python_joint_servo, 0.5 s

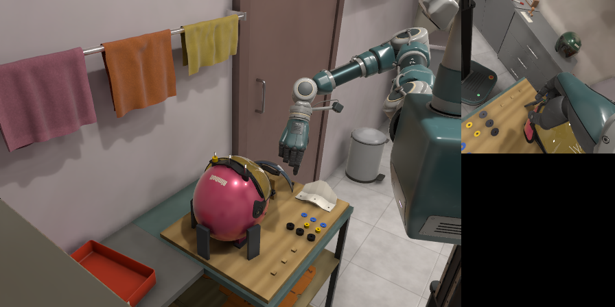R joints 49 106 -69 124 128 -56 -82, 294 -307 1061, 2 0 -100, 11 99 1, 14, tips 15 26 125, 15 67 126, 6 44 74, -10 41 66, -21 39 59. Torso joints 821. Base. Camera 308 642 1639, 17 -85 -50, -98 -19 0
arm.servo_j([0.849, 1.843, -1.201, 2.170, 2.227, -0.973, -1.431])
arm.gripper.move(0.014)
arm.move_thumb(0.015, 0.026, 0.125)
arm.move_index(0.015, 0.067, 0.126)
arm.move_middle(0.006, 0.044, 0.074)
arm.move_ring(-0.010, 0.041, 0.066)
arm.move_little(-0.021, 0.039, 0.059)
torso.move(0.821)
base.move(0.000, 0.000, 0.000)

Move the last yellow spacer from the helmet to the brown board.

arm.servo_j([0.950, 1.490, -0.912, 1.980, 2.102, -1.287, -1.092])
arm.move_thumb(0.015, 0.026, 0.124)
arm.move_index(0.015, 0.067, 0.125)
arm.move_ring(-0.010, 0.041, 0.065)
arm.move_little(-0.021, 0.039, 0.060)
base.move(0.000, 0.000, 0.001)
